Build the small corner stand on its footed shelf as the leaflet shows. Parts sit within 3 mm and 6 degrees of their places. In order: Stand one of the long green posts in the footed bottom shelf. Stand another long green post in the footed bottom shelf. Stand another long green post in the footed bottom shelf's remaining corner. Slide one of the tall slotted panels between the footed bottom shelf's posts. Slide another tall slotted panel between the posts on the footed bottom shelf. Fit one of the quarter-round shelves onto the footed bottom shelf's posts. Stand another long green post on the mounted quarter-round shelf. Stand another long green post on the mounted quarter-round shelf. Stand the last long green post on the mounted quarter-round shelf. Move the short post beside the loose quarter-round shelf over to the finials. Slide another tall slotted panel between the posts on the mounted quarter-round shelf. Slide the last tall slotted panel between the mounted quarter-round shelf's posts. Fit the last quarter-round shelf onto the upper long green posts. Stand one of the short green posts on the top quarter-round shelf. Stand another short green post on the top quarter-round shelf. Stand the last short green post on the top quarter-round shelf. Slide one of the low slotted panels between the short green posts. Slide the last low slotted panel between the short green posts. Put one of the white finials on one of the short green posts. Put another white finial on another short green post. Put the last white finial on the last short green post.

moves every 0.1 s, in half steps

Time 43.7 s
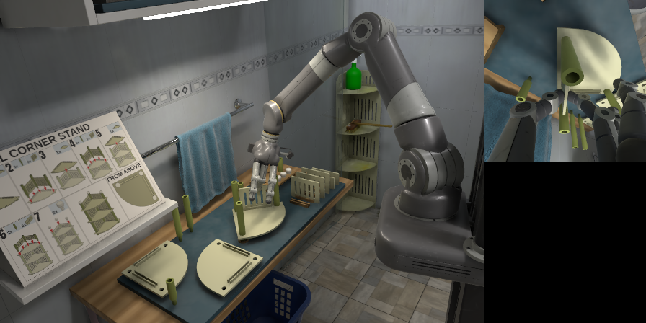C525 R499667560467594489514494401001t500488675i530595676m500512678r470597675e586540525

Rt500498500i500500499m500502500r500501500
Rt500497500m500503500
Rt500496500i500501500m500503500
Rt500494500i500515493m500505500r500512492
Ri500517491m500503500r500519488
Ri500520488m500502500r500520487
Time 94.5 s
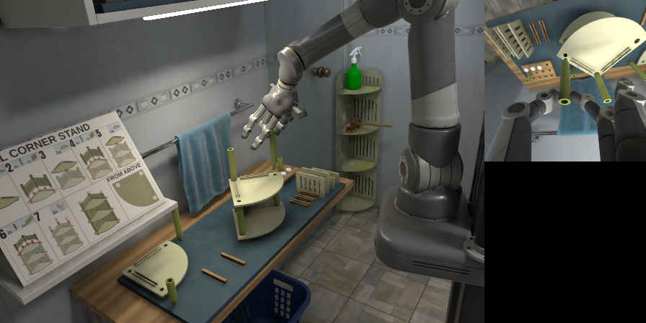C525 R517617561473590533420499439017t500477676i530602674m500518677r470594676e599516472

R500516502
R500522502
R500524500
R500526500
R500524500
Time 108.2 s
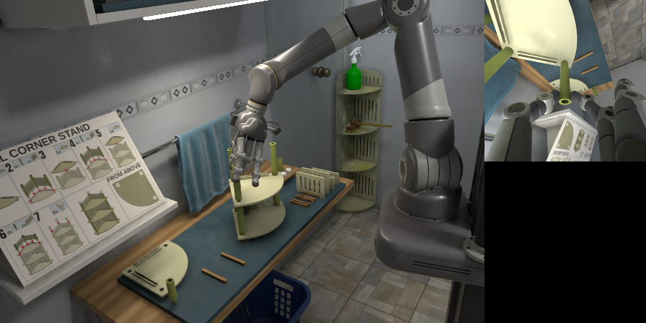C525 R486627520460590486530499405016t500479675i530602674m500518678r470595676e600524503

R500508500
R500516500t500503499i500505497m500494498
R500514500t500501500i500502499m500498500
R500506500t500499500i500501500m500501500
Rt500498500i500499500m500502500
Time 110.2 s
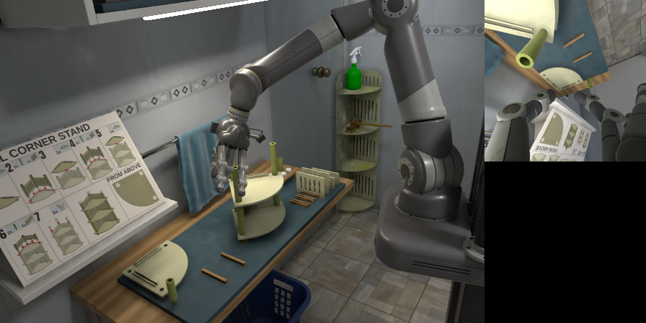C525 R471626500460591486530499405033t500471675i530625657m500527678r470625657e589524500

R447558424
R447556426502500502500
R447556426r500502498
R447558424r500503497
R447558426
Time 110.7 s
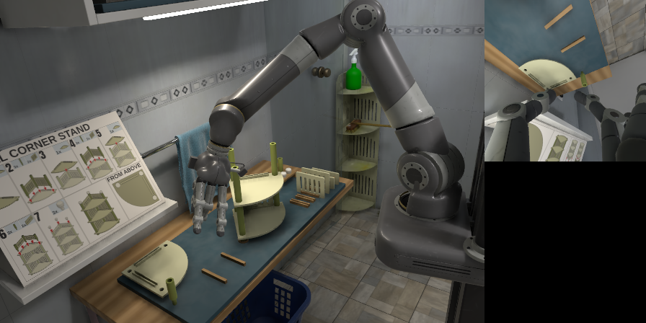C525 R457642479460591487530499405033t500471675i530625657m500527678r470622659e569530499

R449558426
R449558426r500504496
R447560426
R450562430
R459558443
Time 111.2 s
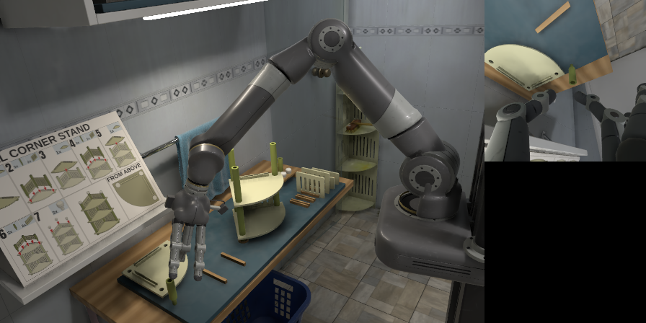C525 R442659459460591487530499405033t500471675i530625657m500527678r470622659e548539491

R470552458
R484534477
R493514493
hold
hold
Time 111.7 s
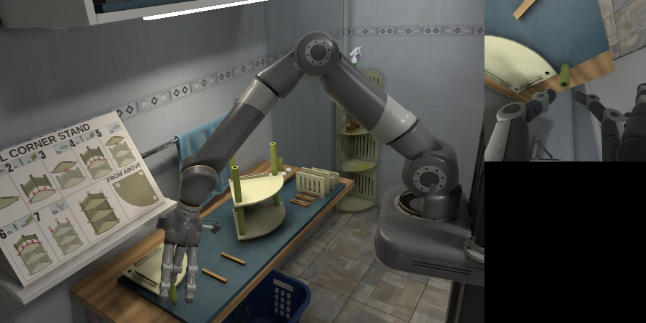C525 R438666453460591487530500405033t500471675i530625657m500527678r470622659e541544487

R500518502
R500532502t500503500m500496500r500503497
R498536500t500501500i500499501m500497500r500502498
R500530500t500505499i500495505m500493498r500499500
R500526500t500499500i500501500m500499500r500503497
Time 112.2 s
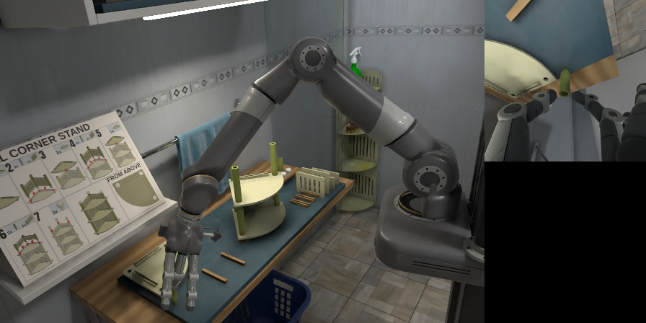C525 R438673453460591487530500405028t500472675i530624658m500524677r470620661e538547486

R500524502t500503499i500499501m500496499r500503497
R500514500t500501501i500502498m500501501r500506494
Rt500501500m500498500r500505495
Rt500504499i500499501m500494498r500502498
Rt500501500i500503498m500499500r500505495
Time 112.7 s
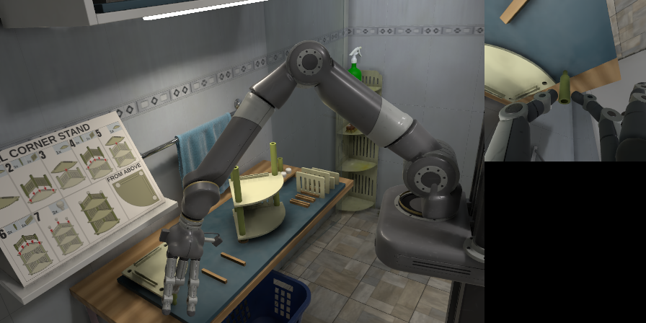C525 R438676453459590487530500405023t500474675i530622660m500520677r470619662e536548486

Rt500503499i500501499m500496499r500504496
Rt500503501i500503497m500499502r500507494
hold
Rt500499501m500501501
Rt500501499i500502498m500496498r500502498
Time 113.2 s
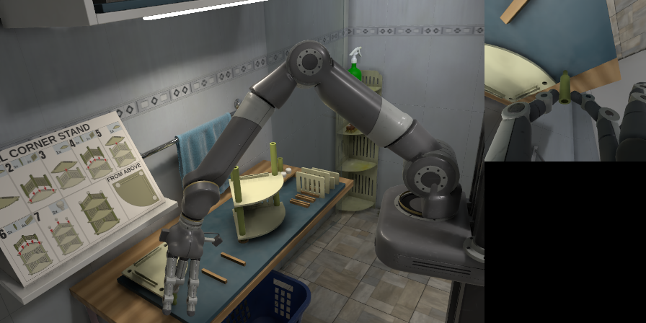C525 R438676453459590487530500405019t500477676i530621660m500519678r470623658e536548486

Rt500503498i500498502m500491496r500496503
Rt500505498i500494505m500491496r500491507
R500498500t500507498i500492506m500491497r500491507
R500486500i500492506r500494504
R500472500i500493505r500498502
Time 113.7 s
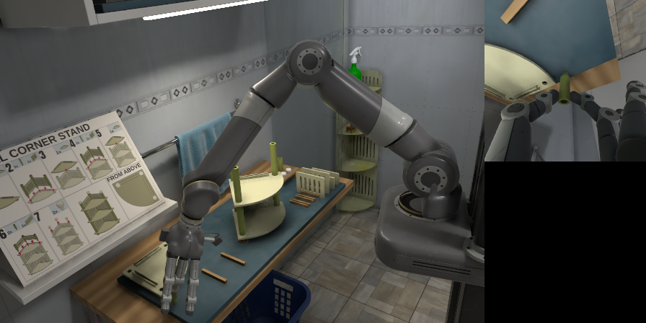C525 R438675453459591487530500405016t500478675i530613667m500517677r470609670e537548486

R500466500i500494504
R500468500i500495503m500491497r500502499
R500480502
Ri500496502r500499500
Ri500495503
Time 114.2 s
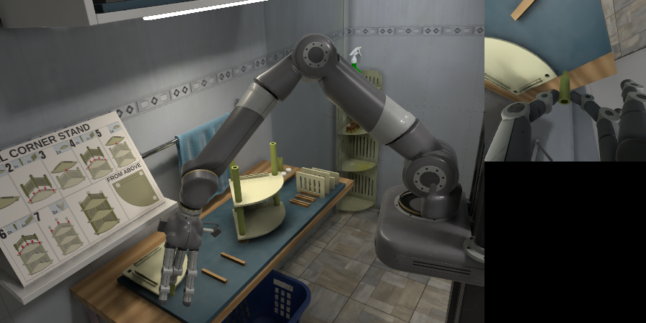C525 R438669453459590487530500405016t500478675i530606671m500517677r470607671e540545487

hold
R500494500i500496502
R500468500500502500500
R502438504500504500500t500505499m500492498
R507414511500506500500i500498501m500493498
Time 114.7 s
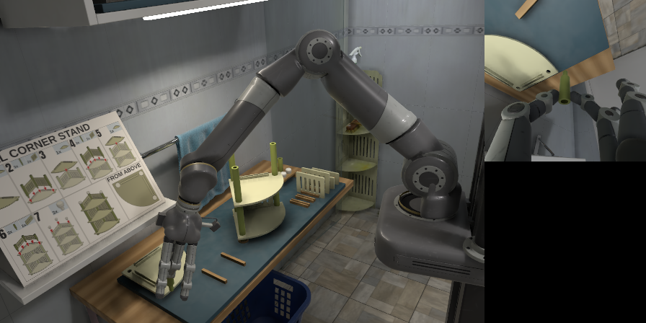C525 R438662454459590488529500404016t500478675i530600674m500517677r470602674e543542487

R512406521500508500500i500497501
R519406534500514500500
R526414548500518500500i500497501
R533426559500518498500i500497501
R537438573500520498500t500504499
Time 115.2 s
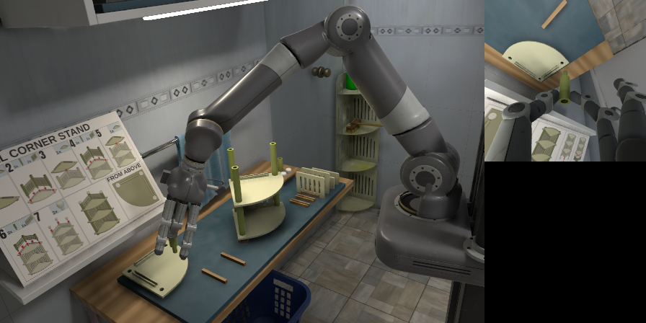C525 R444638464458590493516500401016t500478675i530596676m500517677r470602674e559530486

R541450581500522498500
R546462584500522498500
R546468586500522500500t500505498
R546470588500522500500
R546470588500520498500
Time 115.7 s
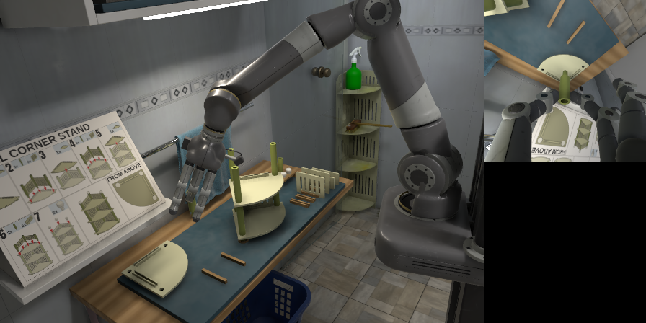C525 R456627488457590502495500400016t500478675i530595676m500517677r470602674e576523485

R546470588500520498500
R546472588500522498500
R546472586502522500500
R546474588502522500500
R546478590500522498500
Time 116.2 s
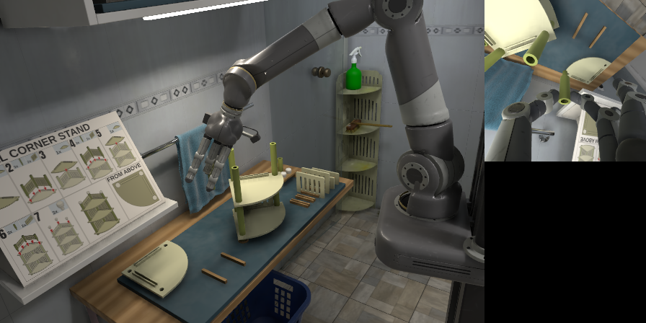C525 R469619512458590511475500403016t500478675i530595676m500517677r470602674e586519481

R546482592500522498500
R548486590500522500500
R548492590500520500500
R548496592500520500500
R546500592502522500500
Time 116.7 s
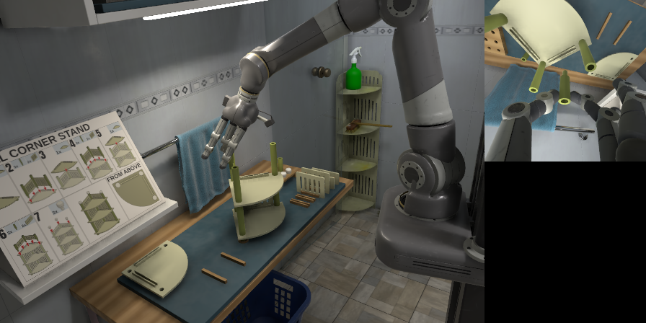C525 R481616534461590517458499409016t500478675i530595676m500517677r470602674e591518481

R546504590502522500500
R548508590500522500500
R548510592500522500500
R548512592500522498500
R548512590502522498500
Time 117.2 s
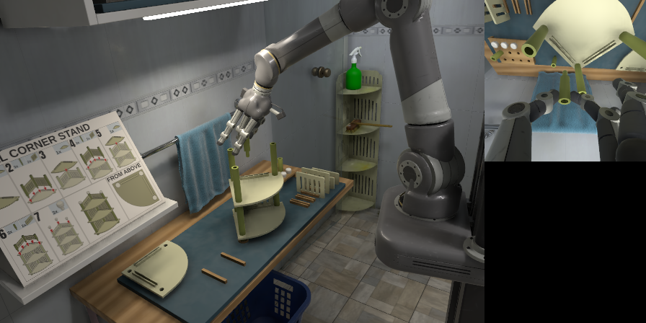C525 R496618562466591525439499421016t500478675i530595676m500517677r470602674e591519487

R546512590502522500500
R546514590500522500500
R546520590500520500500
R546530586502520500500
R541546579502522500500
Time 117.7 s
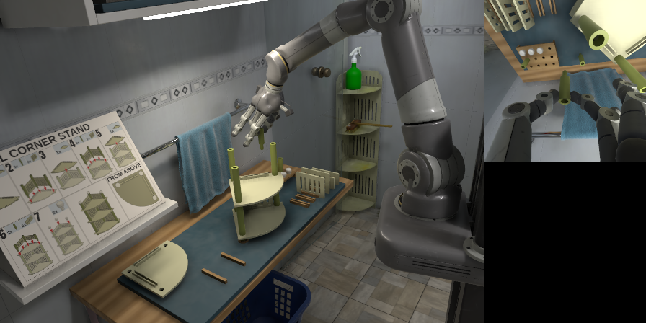C525 R509624587472591531424499435016t500478675i530595676m500517677r470602674e590523497

R536562569502522500500
R527578554502520500500
R519590538502518502500
R510598521502516502500
R505602508500514500500
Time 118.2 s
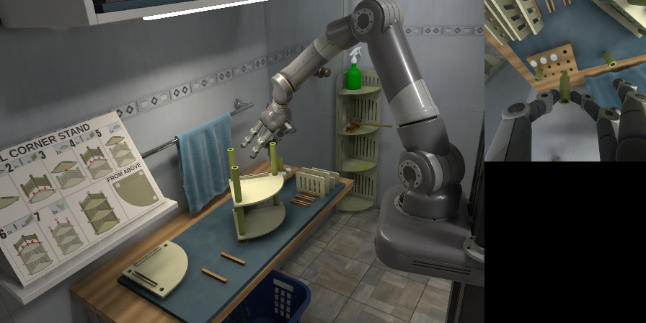C525 R516646601478590536413499450016t500478675i530594676m500517677r470602674e583530510

R500594500500508500500
R498580498502504500500
R500550496
R498522496
hold
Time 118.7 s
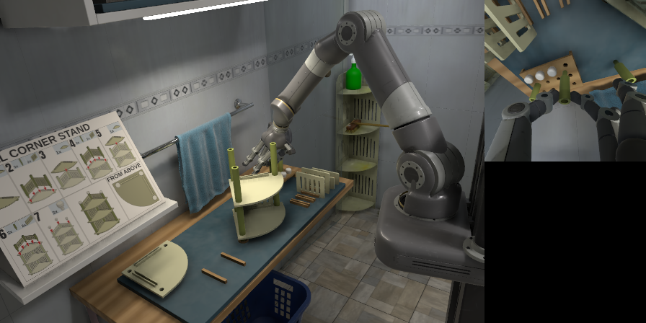C525 R516663601480590538411499454016t500478675i530595676m500517677r470602674e576536516

hold
hold
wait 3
R500508500
R500516500
R500522500
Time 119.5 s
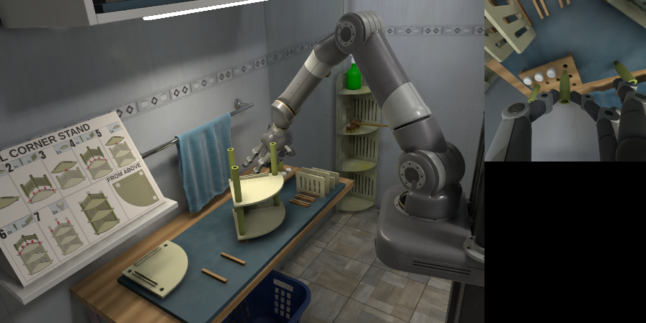C525 R516664601479590538411499454016t500478675i530595676m500517677r470602674e575537516

R500526500
R500526498
R500524498
R500522500
R500518500
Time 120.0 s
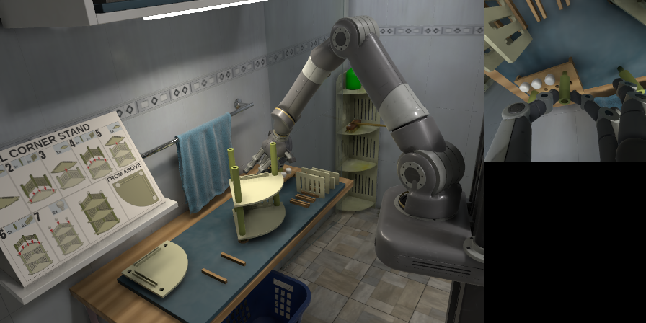C525 R516671601479590538411499454016t500478675i530595676m500517677r470602674e573540519

R500512500
R500506500
R500504500
hold
hold
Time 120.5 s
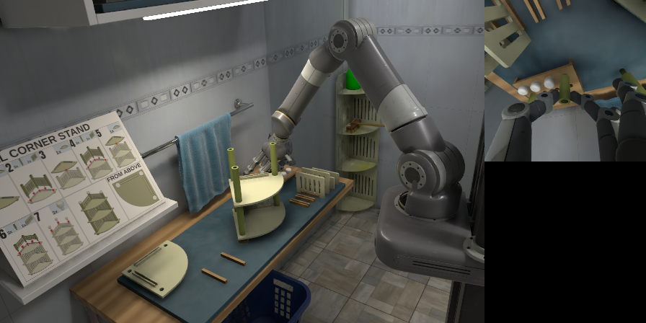C525 R516674601479590538411499454016t500478675i530595676m500517677r470602674e572541519

hold
R500508500
R500516500t500504499m500494498r500505497
R500514500t500501500m500498500r500502499
Rt500499500m500501500r500501500
Rt500498500m500502500
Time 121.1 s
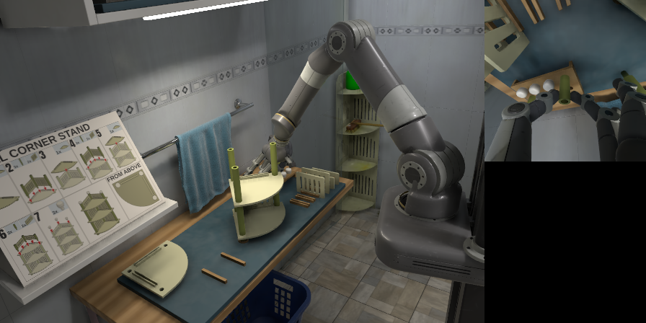C525 R516676601479590538411499454017t500477676i530595676m500518678r470603673e571542520

Rt500496500m500503500
Rt500495500m500504500r500498501
Rt500494500i500514493m500508500r500511493
Rt500496500i500520489r500517489
R500500500i500522486
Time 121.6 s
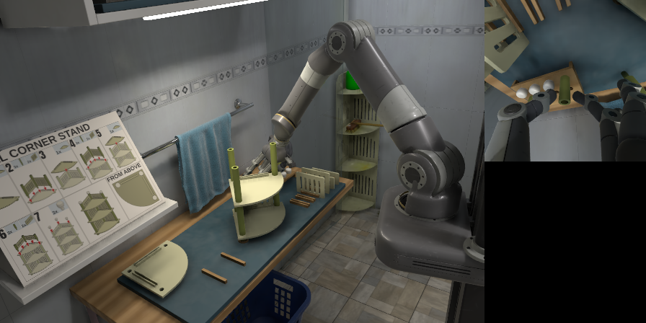C525 R516676601479590538411499454031t500471676i530605671m500525678r470611669e571542520

R500496500t500504500i500519486m500496500r500514488
R500478500m500496500
R502456500m500496500
R512440499500498500500t500504500m500496500
R524434498498494498500t500504500m500496500
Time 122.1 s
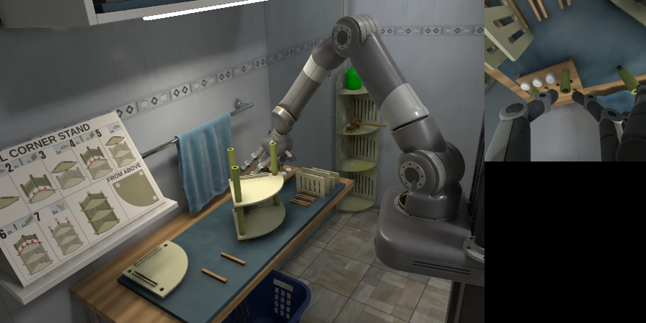C525 R516669601479590538411499454025t500475676i530624658m500523678r470619662e575538517

R554446499496486498500t500504500m500496500e565470488
R580466499496478498500t500501500r500505495e574474491
R592484500496476496500t500504499i500495504m500493498r500502498e570480496
R594496498496476496500t500501500i500501500m500499500r500505495e566486502
R594504494494476497500
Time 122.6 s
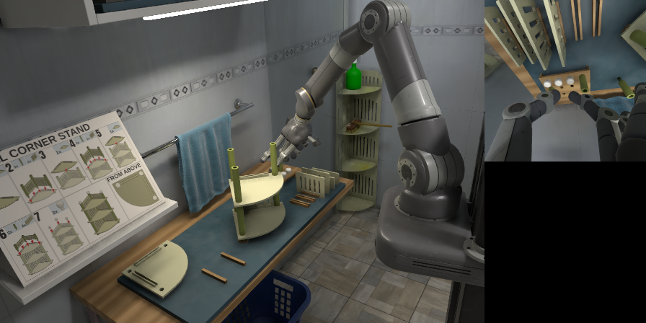C525 R535659600476592532420500440014t500479675i530622659m500516677r470618663e593531515

R595508487496476496500t500501500i500502499m500499500
R577514467496476496500t500500501i500501499m500501501
R553522445496476496500t500502499i500499501m500497499r500505495
R517520440496482496500t500500501i500501500m500502501r500506494
R489516449498490498500
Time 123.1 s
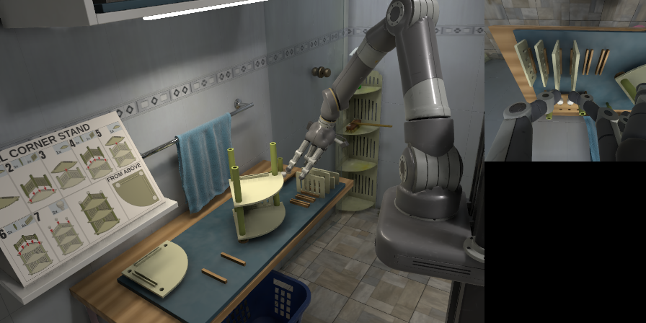C525 R554663589473594522437500423012t500480675i530624657m500516677r470618662e607529513

R483510469
hold
hold
hold
R500520498498498500500
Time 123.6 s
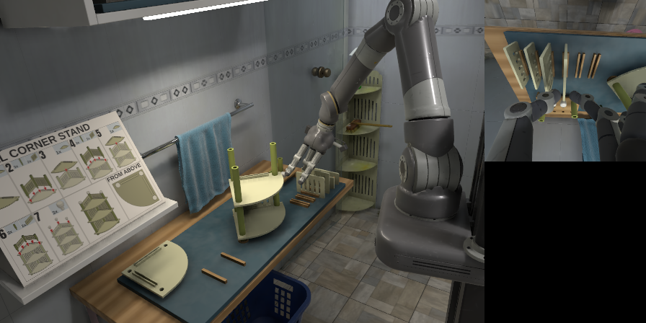C525 R552664586473594522438500422015t500479676i530624658m500518678r470619662e606528512

R500540498
R500546502
R500536500
R500520498
hold
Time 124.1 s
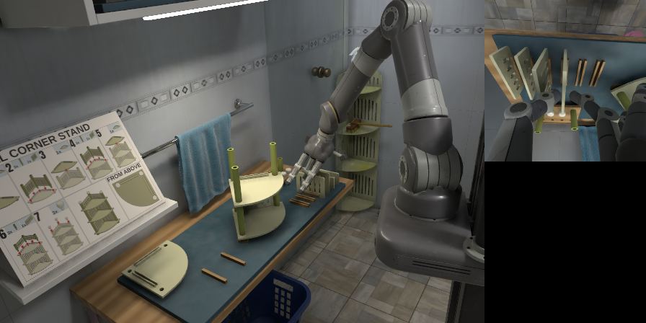C525 R552674585473594520439499421015t500479676i530624658m500518678r470619662e606533519

R500500500
Rt500505500m500496500
Rt500506500m500495500
Rt500506500m500495500
Rt500506500m500494500
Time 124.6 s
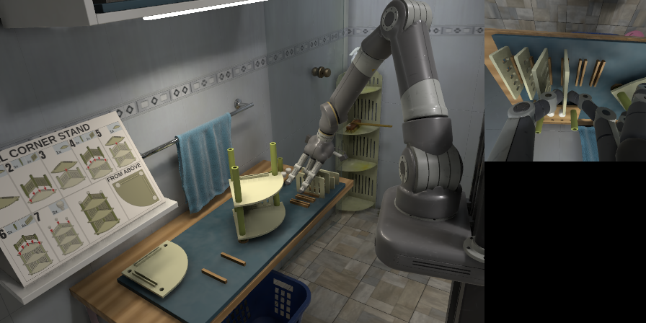C525 R552674585473594521439499421005t500485676i530624658m500513678r470619662e606533519

Rt500506500m500495500
Rt500502499m500498499
Rt500508496i500499501m500488494r500504496
Rt500514493i500495504m500478489r500501500
R500498500t500519490i500491507m500471484r500496503
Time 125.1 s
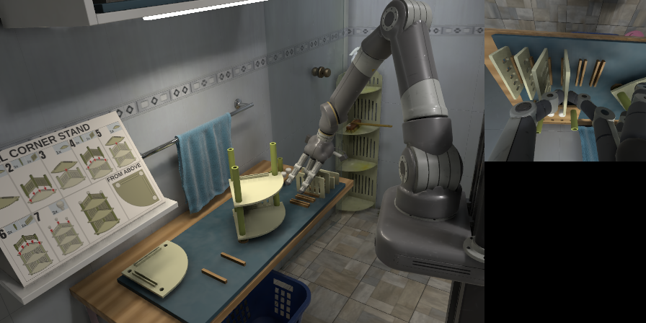C525 R552674585473594521439499421000t500488676i530621660m500511678r470619662e606533519

R500488500t500518491i500492507m500472485r500494505
R500476500i500492506m500472485r500492506
R500470500i500492506r500492505
R502470500i500492505r500494504
R500482500i500492505r500494504
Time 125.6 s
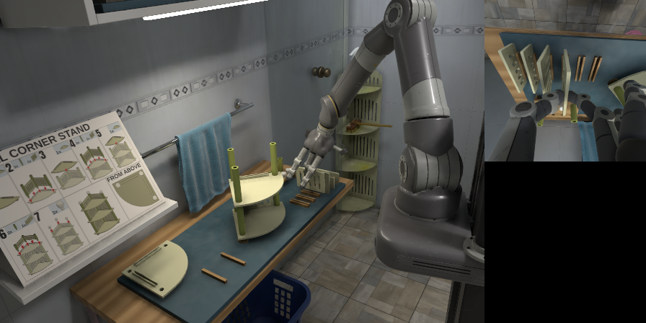C525 R552668585473594521439500421000t500488675i530610669m500511678r470608670e607530515

Ri500493504r500493504
Ri500493504r500495503
hold
R500494500i500495502r500497501
R500468500500498500500
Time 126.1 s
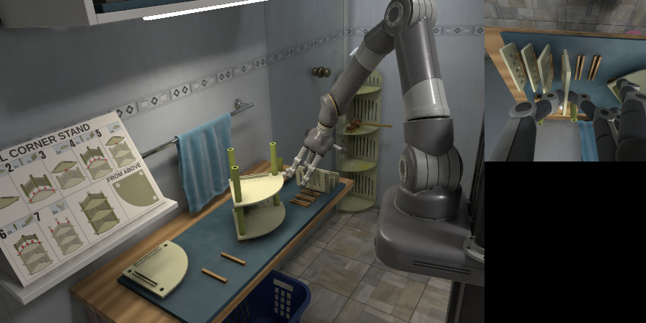C525 R552666585472594520439499421000t500488675i530599674m500511678r470601674e607530514

R500436500500494500500i500497501
R502412500500484500500i500496502r500496502
R502400502498476500500
R500394502496474500500
R494394501496472500500
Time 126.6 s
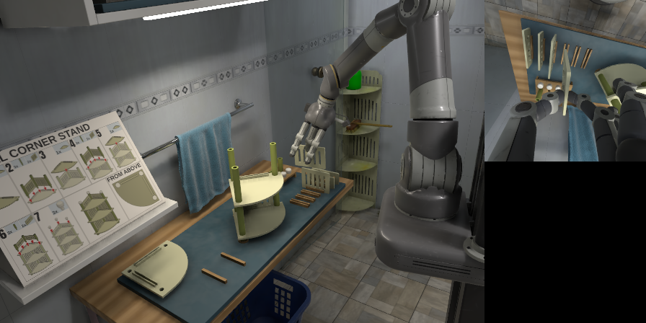C525 R552643586470594516452499412000t500488675i530595676m500511678r470597676e611523502

R481398494496472500500
R467404489496472500500
R442420481496470500500
R423442473496470500500
R409472468496472500500
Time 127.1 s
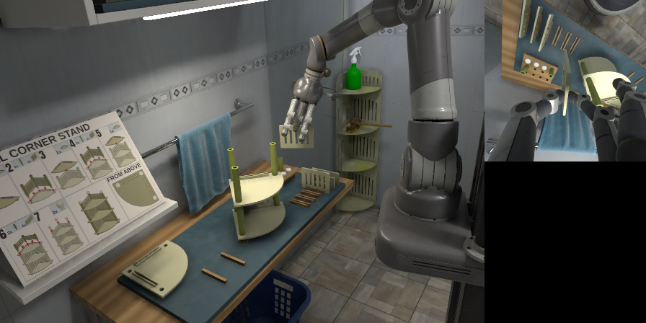C525 R540620581467594504477497403000t500488675i530595677m500511678r470596676e609521497

R403494467496472500500
R400508465496472500500
R400516465498472502500
R402520465498472502500
R407522466498474500500
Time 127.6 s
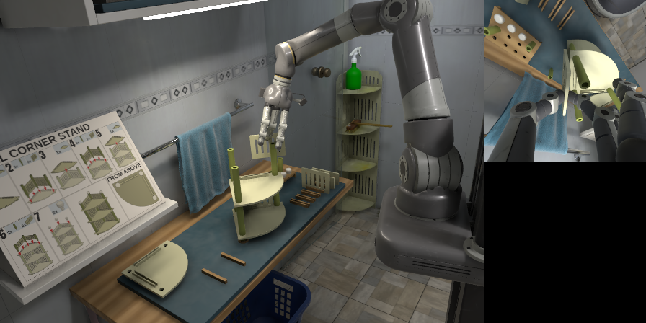C525 R510623570468594492506493400000t500488675i530595677m500511678r470596676e602527510

R417526469498482500500
R431528474498488500500
R460522483
R484512495
hold
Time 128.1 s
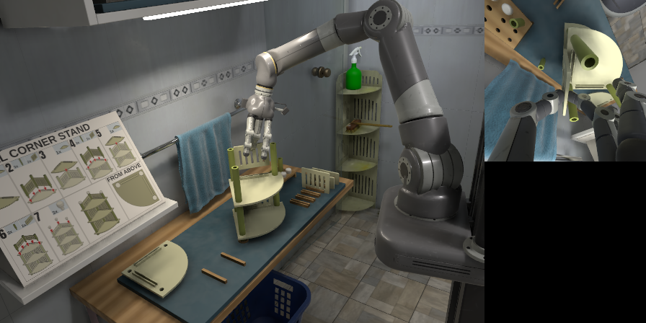C525 R498629566469594488514492401000t500488675i530595677m500511678r470596676e594533518

hold
hold
hold
hold
R503500488500500502500
R504500478
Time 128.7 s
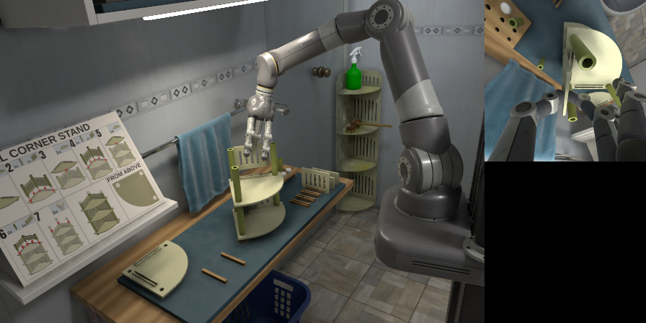C525 R498629564468594488514492401000t500488675i530595677m500511678r470596676e595532517

R506498473
R504500476
R503506484
R501508490
R502516496498498500500
